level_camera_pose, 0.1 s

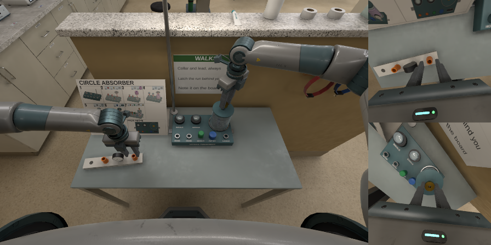R 191 546 486, 0 100 0, 77 0 64, 31. L -240 673 292, 0 100 0, 100 0 0, 39. Base. Head 0 55. Camera 749, 0 82 57, 100 0 0
R548636371500600500577500564031 L440668323500600500600500500039 B500500500 E500500

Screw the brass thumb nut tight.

R547637372500600500578500563025
